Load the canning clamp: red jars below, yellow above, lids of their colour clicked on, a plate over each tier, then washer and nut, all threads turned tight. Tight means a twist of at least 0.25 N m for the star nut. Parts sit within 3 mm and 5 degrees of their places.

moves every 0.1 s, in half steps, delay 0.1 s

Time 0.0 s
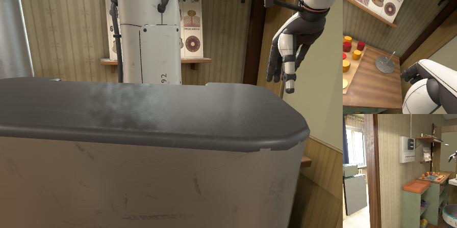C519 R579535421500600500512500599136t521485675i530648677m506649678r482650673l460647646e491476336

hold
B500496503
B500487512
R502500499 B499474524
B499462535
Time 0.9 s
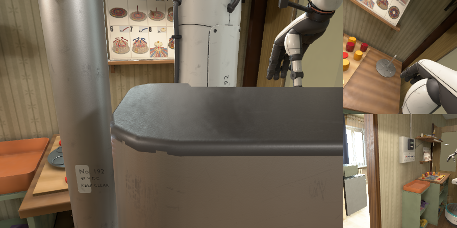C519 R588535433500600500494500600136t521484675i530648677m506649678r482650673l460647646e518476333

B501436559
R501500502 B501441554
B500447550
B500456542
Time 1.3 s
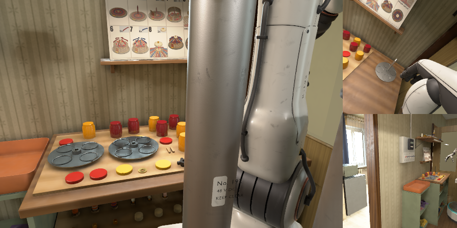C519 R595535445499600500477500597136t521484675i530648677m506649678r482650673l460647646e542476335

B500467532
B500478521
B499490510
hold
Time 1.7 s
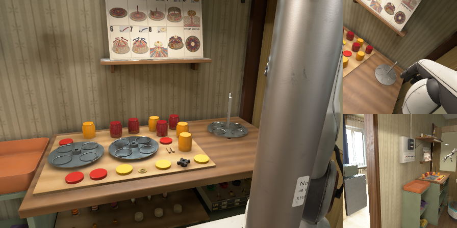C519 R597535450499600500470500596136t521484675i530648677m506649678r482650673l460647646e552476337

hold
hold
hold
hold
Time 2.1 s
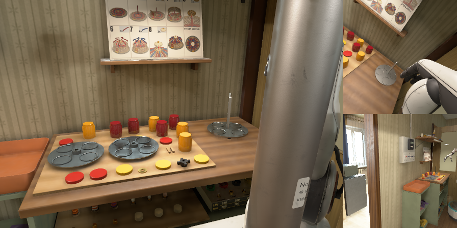C519 R597535450499600500470500596136t521484675i530648677m506649678r482650673l460647646e551476336

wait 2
Ri499500500m500493500r500499500
Ri496500500m500459494r500474501l501492504
Ri494500500m501425465r501432485l504456509
Ri493500499m503430440r503414443l509417484
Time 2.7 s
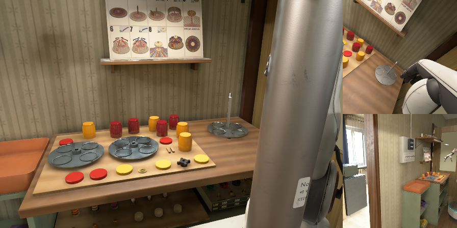C519 R597535450499600500470500596128t521485675i527648677m505619675r482631674l461641649e552476336

Rm504461439r503443428l509422443
Rm502488465r502480443l506460433
Rm500497487l500494458
Rl500502487
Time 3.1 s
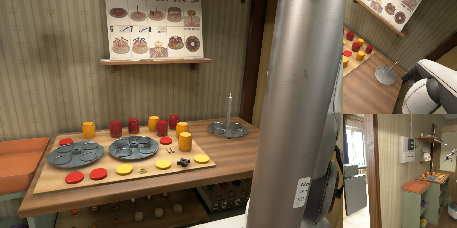C519 R597535450499600500471500596097t521484675i522643678m509562608r485557598l470554592e551476336

R497500500t500502500i500499500r500500498l501501497
R486506502500496500500t500507501i500494500m500500499
R470514508500494500500t500512501i500491500
R447526515500490500500t500515501i500492499
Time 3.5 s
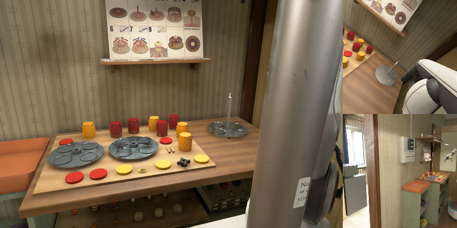C519 R595536450499600500469500595089t522489676i522637679m509562606r486557594l470555585e551476336

R426536519500484500500t500513500i500491499
R414540520500482500500t500512500i500489500
R411542522501482502500t500512500i500488500
R409544524501482502500t500512500i500488500
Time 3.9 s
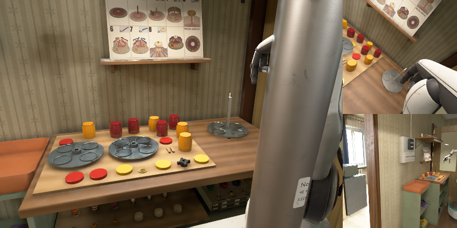C519 R579544454500600499458501591065t522507677i522624678m509562605r486557594l470555585e552476335

R406546523501480502500t500511500i500489500
R405544525503480500500t500510500i500488500
R409544524501482502500t500510500i500488500
R409544524503480503500t500510500i500488500
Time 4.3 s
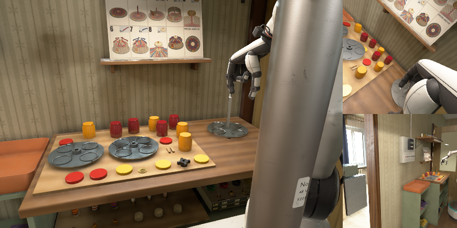C519 R558554460501600499445501584043t522521677i522608678m509562605r486557594l470555585e554476338

R409544524503480503500t500509500i500489500
R408544522501482502500t500510500i500495500
R408544522503482503500t500501499i500496499l500500499
R409544524503480503500t501514497i502483496m500500497r500501497l500501497
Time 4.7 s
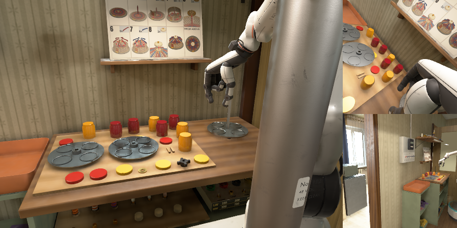C519 R539564465501600499434501575026t522533677i522598678m509561605r486557594l470555585e555476345

R409544524503480503500t499502500i499498500m500501500r501500500l500500499
R409544524503482503500i499503501m500500501r500500501l501500501
R406546523503482503500t500501500i499501500m500500501r500500501l501500501
R409544524503482503500t500500501i499503500m500500501
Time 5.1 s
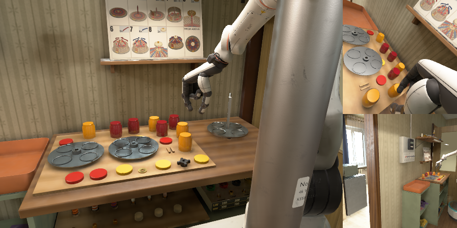C519 R521572469500600499425501566020t521537676i522593678m509562605r486557594l470555584e554477354

R411544522503480503500
R413544522503482503500
R422546520501484502500
R444556515501488502500
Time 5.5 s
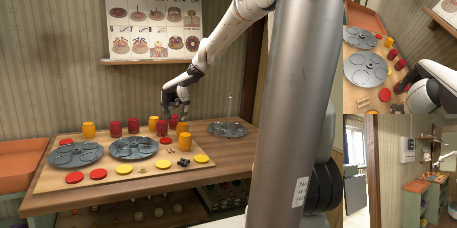C519 R499584475501600499415501553021t521537677i522595678m509562606r486557594l470556584e549481370

R470564508503494503500
R491556502
R500540500
R503522500
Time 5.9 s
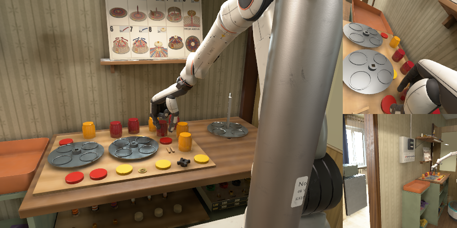C519 R493596476500600499413501550021t521537677i521595678m509562606r486557594l470556584e546484377

R503506500
hold
hold
hold
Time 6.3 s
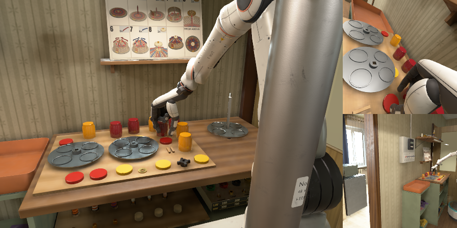C519 R493598476500600500413500550021t521537677i521595678m509562606r486557594l470556584e546484377

hold
R502498496i500500501m499500500
R502496496
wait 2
Ri500500499
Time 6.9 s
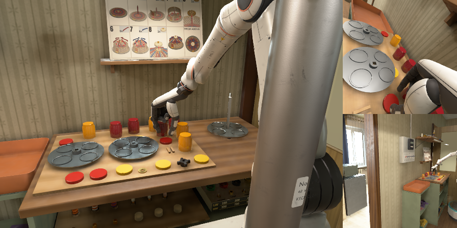C519 R493598476500600500413500550021t521537677i522595678m508562606r486557594l470556584e546484377

hold
R504502499
R508512501i500501500
R508520501m499500500
R508524501
R506522498
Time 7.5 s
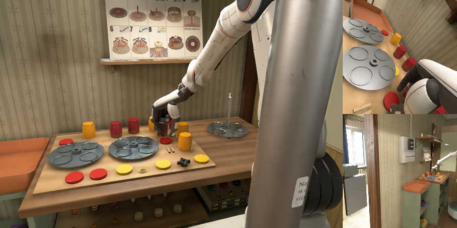C519 R494601477500600500413500550021t521537677i523596678m508562606r486557594l470556584e546485379

R503518497i501500500
R502512499m499500500
hold
Rm499500500r500500501
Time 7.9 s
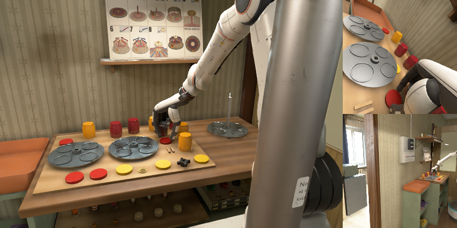C519 R495604477499600501413499550021t521537677i524595678m507562606r486557593l470556584e546485379

Ri500501500
Rm499500500
Rt500507499i500498500
Ri500498500
Rt500506500
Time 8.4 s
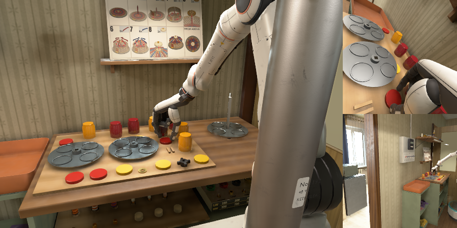C519 R495604477499600502413499550020t521538677i525595678m506562606r486557594l470556584e546485379

Rt500503500i500498500
Rt500499500m499500500
Rt500497500i500498500
Rt500497500i500498500
Ri500498500m499500500
Ri500498500
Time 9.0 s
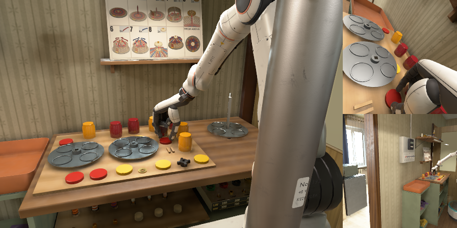C519 R495604477499600502413499550015t521541676i526592678m505562605r486557594l470556584e546485379

Ri501497500m499500500
Rm499500500
Rm499500501
Ri500498500m499500501
Ri501498500m498501501
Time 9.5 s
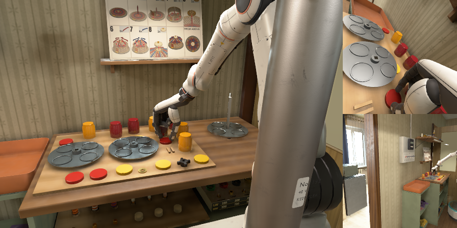C519 R495604477499600502413499550014t521541676i527591678m504561605r486557594l470556584e546485379

Ri501497500
hold
Ri501496499
Ri501495499m499500500
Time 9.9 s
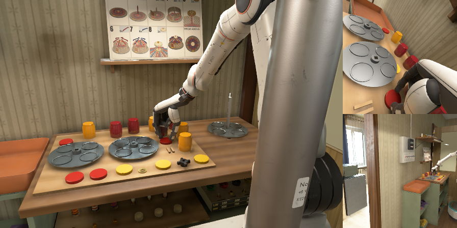C519 R495604477499600502413499550013t521541676i529588678m502561605r486557594l470556584e546485379

Ri501496500m498500500
Ri498498500m500501500
Ri497498500m502501500
Ri496497500m503501500
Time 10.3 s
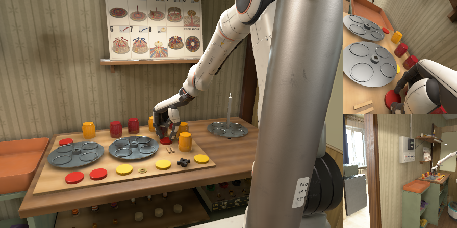C519 R495604477499600502413499550011t521541676i529585678m503562605r486557594l470556584e546485379

Ri497497500m503500501
Ri498496500
Ri498496500m502500500
Ri498496500
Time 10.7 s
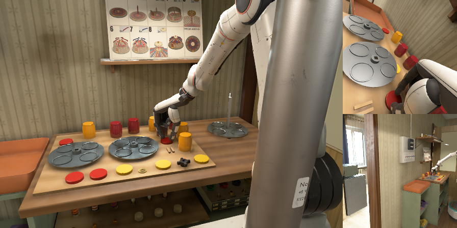C519 R495604477499600501413499550009t521541676i526581679m506562606r486557594l470556584e546485379

Ri499495500
Ri500495500m501500500
Rt500503500i500497499
R503508497497498500500t501511498i501490496m501500498r500501497l500500498
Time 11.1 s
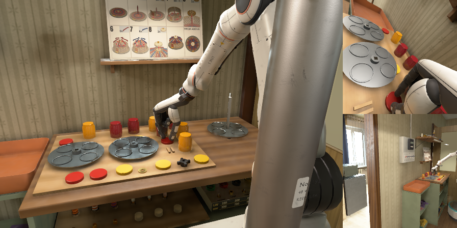C519 R495604477499600501413499550007t521541676i524577679m507562605r486557594l470556584e546485379

Rt501518496i502483494m501500495r500500496l500500496
Rt502518495i502484494r500500496l501500496
Rm501500495r500500496l501501496
Rt501513496i501489495m501500496r500500496l501501496
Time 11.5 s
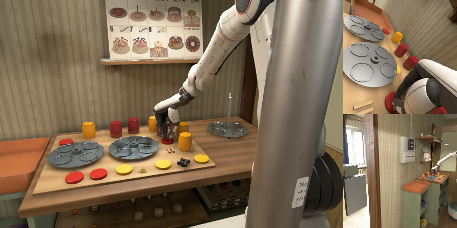C519 R495604477499600502413498549000t522552675i525567676m508562600r486557589l470556580e546485380

R503508497t500507498i500494498m501500496r500500496
Rt500499500i500502501m500500496r499501496l500501497
Rt500497501i500503502m500500496r499501496l500501497
Rm500500496r499501497l500501498
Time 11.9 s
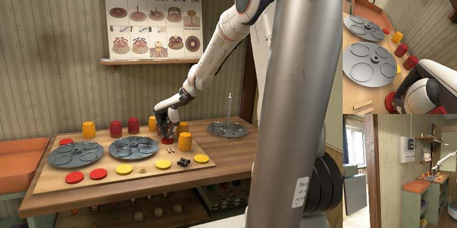C519 R495604477499600502413498549000t521550675i525570677m509563595r486558584l470558576e546485380

Rt500501500i500498499m500500499r500502500l500500501
Rt501511497i501490496m500500501
Rt502517495i503485494m500500499r500502499l501500500
Rt501513496i502489495m500501496r499501497l500501497
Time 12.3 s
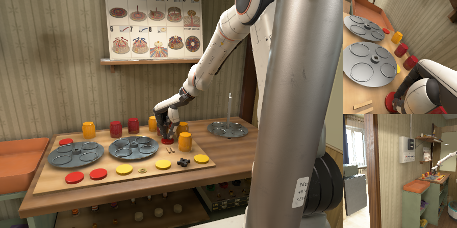C519 R495604477499600502413498549000t521552675i525568677m509563594r486559584l469558576e546485380

Rt500504499i500497499r499501496
Rt500498501i498503501m501501496r500501496l500501497
R502506496t500498500i499503501m500500501r500501500l501500500
Ri500502500m500499504r500500503l501499503
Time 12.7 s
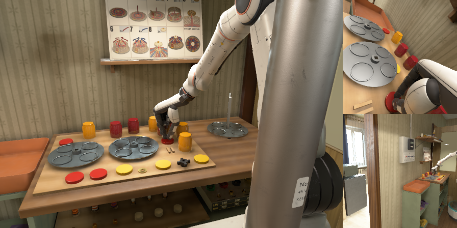C519 R495604477499600501413498549000t521551676i524570678m509564589r486560580l469559572e546485380

R502502496t501505498i501495498m500499506r500499505l501498504
R503500497t502513496i503488495m500499502r500499502l501499502
R502490499t502515496i503485494m500500498r500501499l500501499
R502476499t501507498i501493497m500500496r500501496l500501497
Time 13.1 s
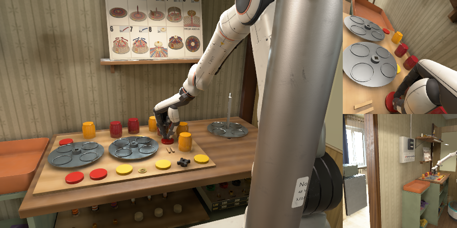C519 R495603477499600500413499549000t521553674i527569677m509563593r486560583l469558576e546485379

R504454502t500498500i498501500m500501496l500501497
R507432505499502498500t500496501i498503501r500501498
R515422514499504498500t500498501i499506502m500499515r500497513l501497511
R524426527500508500500t500499501
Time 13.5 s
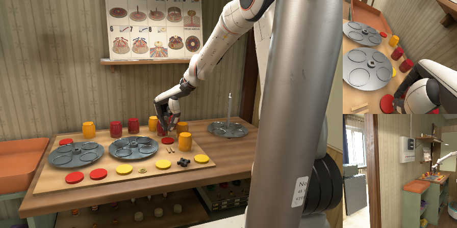C519 R496590479500600500414500550000t521550675i525572678m509562593r486559583l469557575e548483375

R538442544500512500500t500501501i499503501
R550462560500514500500t500502501i499500500
R556478570498516501500t500503501
R560486578500518500500t500504500
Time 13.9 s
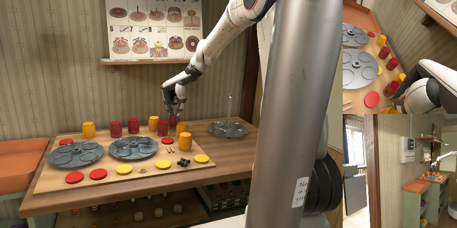C519 R506581491499600499419499559000t521552677i524575679m509562605r486557593l470556584e550484379

R560486575502518499500t500505500
R556488568502516499500t500505500
R547488557502514499500t500505500i500499500
R533492541503510500500t500504499i500495499
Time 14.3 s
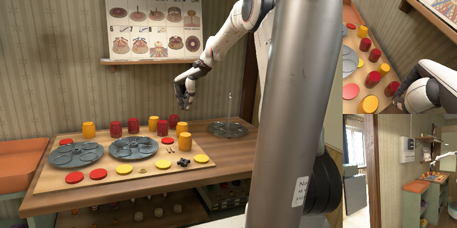C519 R518579506499600499427500568000t521556677i523576679m509562605r486557593l470556584e552489388

R517494520503506500500t501511496i502487496m500500496r500500497l501500498
R508498506t501504498i501494498m500499495r500500496l501501496
R501498502t500504499i500498499m500500495r500500496
Rt500503499i500501500m500500498r499501498
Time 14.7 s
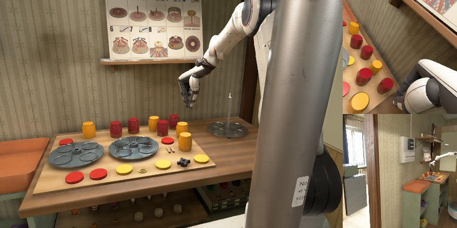C519 R520578510499600500429500570000t521555677i524571678m509562601r486557590l470556581e553490390

Rm500500501r499500501l500500501
Rm500500503r500500502l500499502
Rm500500503r500500502l500499502
hold
Rt500504499r500500501
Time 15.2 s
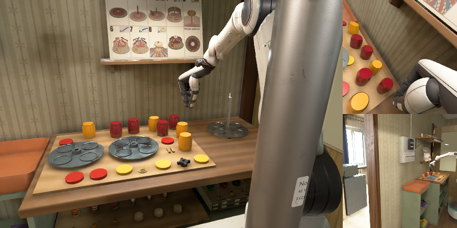C519 R520578510499600500429499570000t521554677i524571678m509562603r486557591l470556583e553490390

Ri500502501
hold
Ri500502500
Rt500505498i500499499m500500499r500500499
Rt500504498i500500499m500500498r500501498l501500498
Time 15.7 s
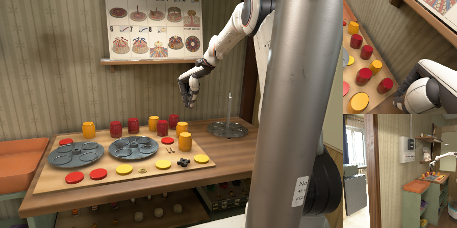C519 R520578510499600500429499570000t521555677i524572678m509562603r486557592l470556583e553490390

Rt500503499i500502500m500500499r500500499l501500499
Rt500504499i500502500
Rm500500499r500500499
Rl500500499
Ri500503500
hold
hold
Rt500504498
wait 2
R491500484500496500500i500502500m500500499r500501499l501501499
